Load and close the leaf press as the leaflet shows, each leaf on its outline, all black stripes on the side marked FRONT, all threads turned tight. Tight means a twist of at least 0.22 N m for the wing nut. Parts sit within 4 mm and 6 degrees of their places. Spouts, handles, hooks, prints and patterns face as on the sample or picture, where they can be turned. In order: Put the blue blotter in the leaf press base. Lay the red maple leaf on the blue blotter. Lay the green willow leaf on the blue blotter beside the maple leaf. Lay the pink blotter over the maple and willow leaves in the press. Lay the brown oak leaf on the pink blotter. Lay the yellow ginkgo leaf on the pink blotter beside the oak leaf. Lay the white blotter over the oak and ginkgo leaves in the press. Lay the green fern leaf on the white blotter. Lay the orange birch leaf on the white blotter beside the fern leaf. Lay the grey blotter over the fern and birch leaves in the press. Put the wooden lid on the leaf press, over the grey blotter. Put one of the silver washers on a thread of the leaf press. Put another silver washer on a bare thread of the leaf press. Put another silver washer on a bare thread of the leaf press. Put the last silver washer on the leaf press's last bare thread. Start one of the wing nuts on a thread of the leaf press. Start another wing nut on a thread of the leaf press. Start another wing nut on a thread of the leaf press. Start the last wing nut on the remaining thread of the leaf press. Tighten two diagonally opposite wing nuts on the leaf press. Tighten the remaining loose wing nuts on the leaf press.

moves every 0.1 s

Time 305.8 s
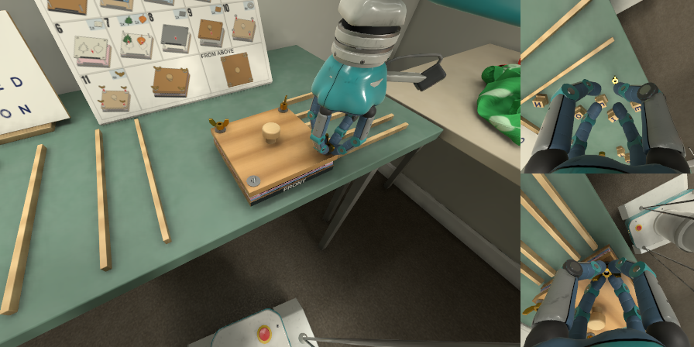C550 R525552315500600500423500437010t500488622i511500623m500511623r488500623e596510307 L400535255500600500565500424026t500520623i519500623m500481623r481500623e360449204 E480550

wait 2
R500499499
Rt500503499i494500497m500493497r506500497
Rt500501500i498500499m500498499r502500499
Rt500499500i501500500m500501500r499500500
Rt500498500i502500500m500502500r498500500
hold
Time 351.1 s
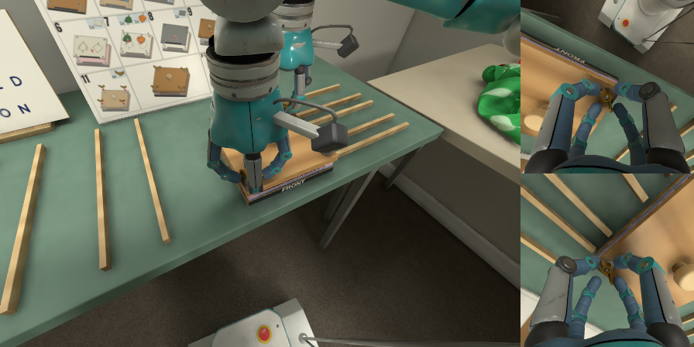C550 R509552343500600500411500454028t500480623i520500623m500521623r480500623e575508314 L496553298500600500516500401027t500521623i521500623m500480623r479500623e434464280 E480550

R500498499t500497500m500501500 Li504500500r499500500
Rt500500499 Li499500500r501500500
Rt500501500m500499500 L500498500
R500497499m500499500 L500497500
R500494499m500499500 L500495500
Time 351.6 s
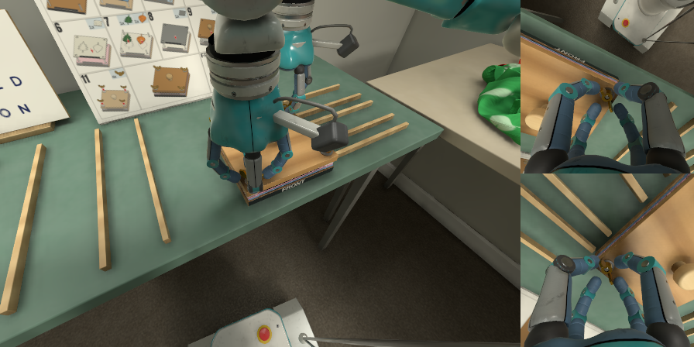C550 R508552343500600500411500454029t500479623i521500623m500521623r480500623e575508314 L496553298500600500515500401027t500520623i521500623m500480623r479500623e434464280 E480550

R500491499t500501500 L500491499
R501488499 L501487499
R501488499 L501488499
hold
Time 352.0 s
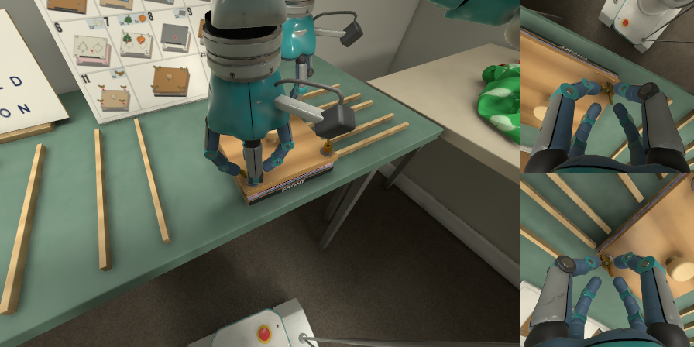C550 R508548343500600500411500454028t500480623i521500623m500520623r480500623e575506315 L496548298500600501515501401027t500520623i520500623m500480623r479500623e433462280 E480550

L500497499
hold
hold
R501488500500498500500m500499500e504488507
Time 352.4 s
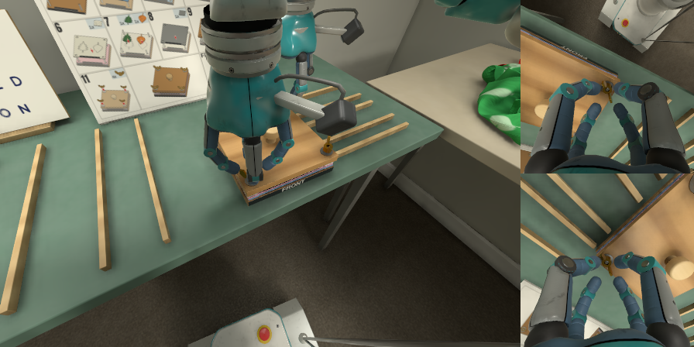C550 R509548343500600499411500454028t500480623i521500623m500520623r480500623e575506315 L496548298500600500515500401027t500520623i520500623m500480623r479500623e433461280 E480550

R503479501500493500500t500508497i489500495m500488495r511500495e507478512
R508479504500477500500t500503500i497500500m500497500r503500500
R513486506500460500500t500507497i490500496m500490496r510500496 L500498499
R516492505500449500500t500514492i480500488m500480488r520500488 L500490499500499500500
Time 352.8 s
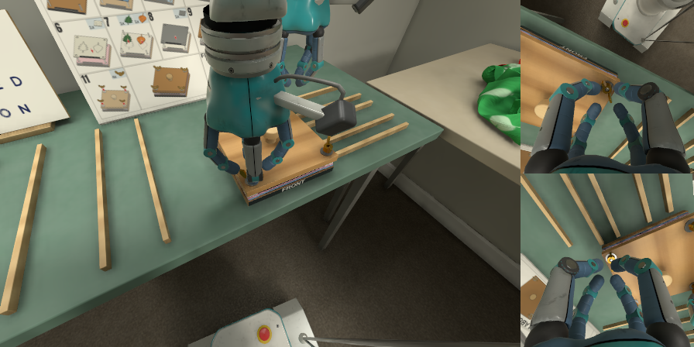C550 R512540345500600500438500421014t500486621i514500621m500513621r487500621e579497320 L496548298500600500516500401027t500520623i520500623m500480623r479500623e433461280 E480550

R517496500500444499500t500501500i498500500m500498500r502500500 L499481498500495500500t500496500i496500500m500503500r504500500
R515498494499442500500t500506498i492500496m500491496r508500496 L492480495500480500500t500493497i490500496m500509496r509500496
R514499490499442500500t500493504i508500505m500507504r492500505 L485483492500464500500t500497500i497500500m500503500r503500500
R513499487500443500500t500494504i508500505m500508504r492500505 L482490495500454500500t500493497i490500496m500510496r510500496
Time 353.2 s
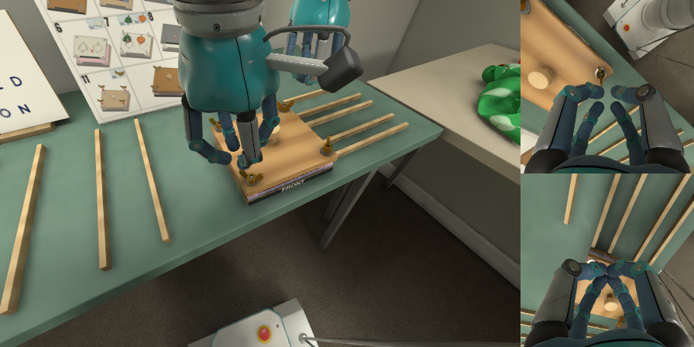C550 R519540343500600500519500402007t500489620i509500619m500509620r491500620e587492320 L491540296500600501550500414017t500516622i515500622m500485622r485500622e429456280 E480550

R512498485500442500500i509500505m500509504r491500505 L482496501500448500500t500487493i482500490m500518490r518500490
R512498483500442500500 L484499508499445500500t500498499i498500499m500502499r502500499
R511499482500442500500t500499500 L485499513499444500500t500506503i508500504m500493504r493500504
R511499482499442499500r499500500 L486499517500445500500i510500505e496496499
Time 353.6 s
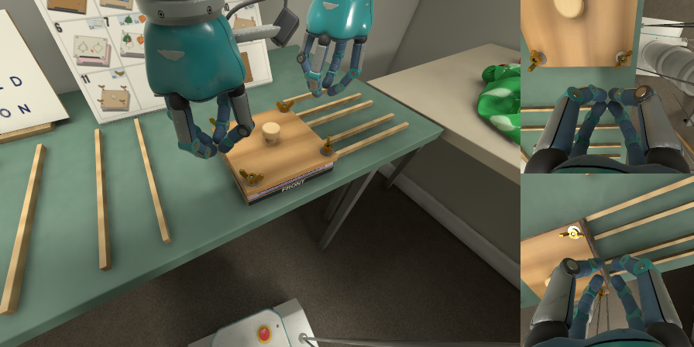C550 R524540336500600500587500451020t500484623i516500623m500516623r484500623e595487320 L484540300500600500597500477012t500514622i512500621m500488621r488500621e423454279 E480550

R511498481499442499500 L487499520500445500500
R510498480499442500500 L488498522500445500500
R509499480500442500500 L488499522500445500500
R509499481500443500500 L489499522500446500500
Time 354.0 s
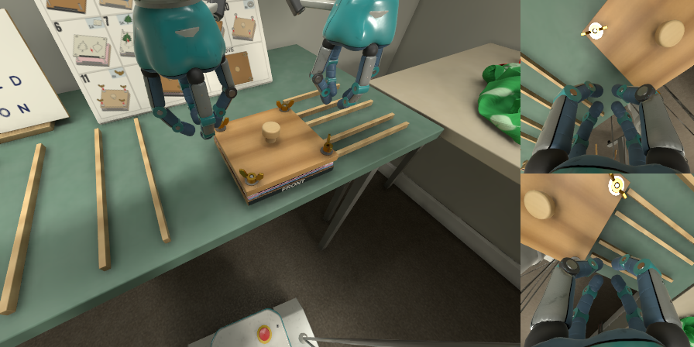C550 R528540328500600501594500534020t500484623i517500623m500516623r484500623e600483319 L479540310500600500583500556020t500517623i516500623m500484623r484500623e422453279 E480550

R508498481499442500500 L491499523500445500500
R506498482499442500500 L493499523500445500500
R504499482499442500500 L494499522500445500500
R501499483500442500500 L498498520500445500500
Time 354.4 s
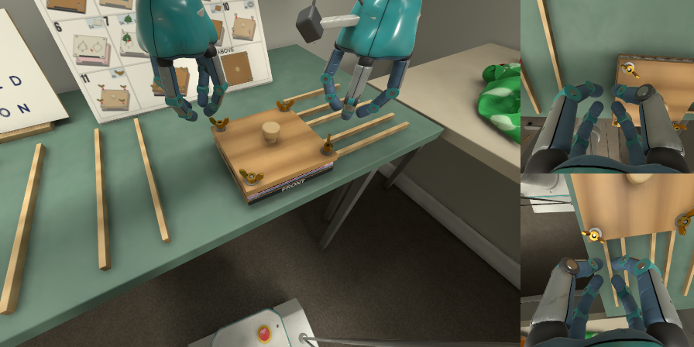C550 R530540320500600500535500594020t500484623i517500623m500516623r483500623e603479318 L476540320500600499516501599020t500517623i516500623m500484623r484500623e424455279 E480550

R498499483500442500500 L502499518500446500500
R493500486500444500500 L509500516500448500500
R487502489499448500500 L514503513500453500500
R487507492499459500500 L513509508500466500500
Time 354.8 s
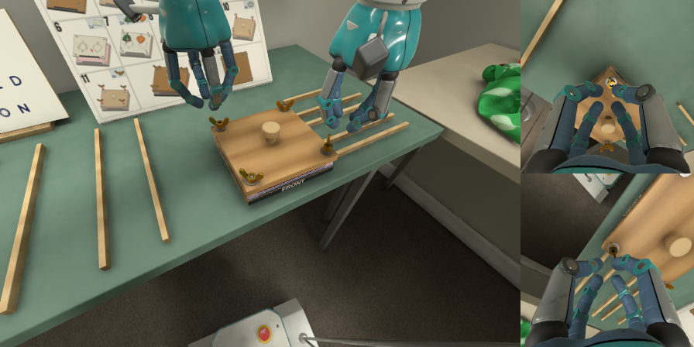C550 R526541315500600500458500591020t500484623i517500623m500516623r483500623e600478320 L480541327500600499446501584020t500517623i516500623m500484623r484500623e432457280 E480550

R491511494500471500500 L509514504500479500500
R496511496500484500500 L505512501501490500500
R499507498500494500500 L502506499
R500503499 L500502499
